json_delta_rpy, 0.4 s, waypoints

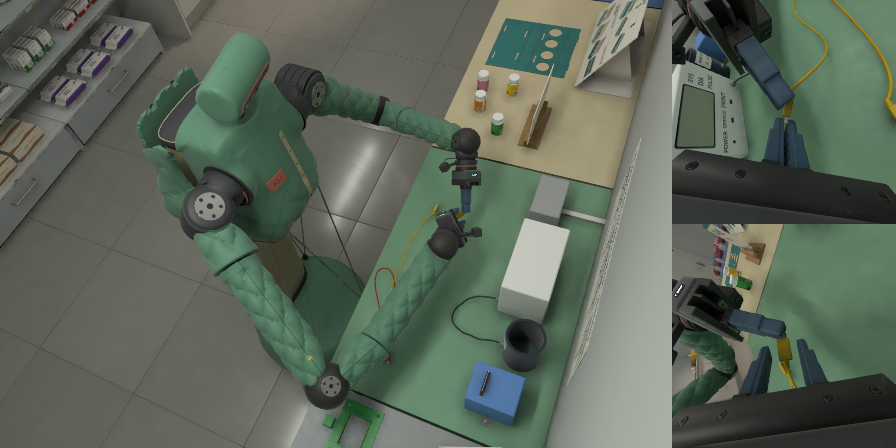R 597 216 94, -11 84 -53, 61 -37 -71, 34. L 605 257 90, 30 -72 -63, -61 36 -71, 3. Base. Camera 967 -737 1649, -38 41 -83, 87 48 -16

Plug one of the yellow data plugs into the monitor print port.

{"right": {"position": {"x": -2.4, "y": 2.8, "z": -3.5}, "rotation": {"roll": 0.1, "pitch": -0.3, "yaw": -0.3}}, "left": {"position": {"x": -0.1, "y": -0.2, "z": 0.2}, "grip": 0.00}, "base": {"forward": 0.0, "left": 0.5, "turn_left": 0.0}}
